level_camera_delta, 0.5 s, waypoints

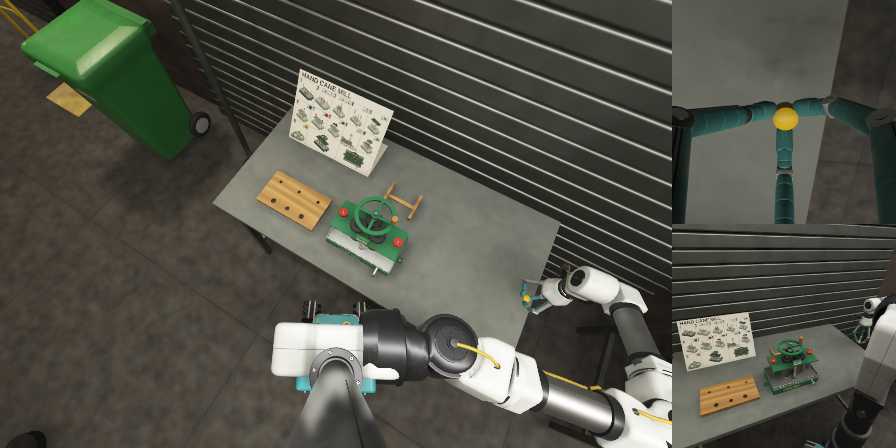R 664 1075 135, 0 100 0, 56 0 -83, 15, tips 0 -13 198, 13 7 200, -11 7 199. Base. Camera 1147, -1 93 36, 100 1 0

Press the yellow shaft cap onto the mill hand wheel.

R409359557499500500486t500515495i475486488m525488489 B500500500
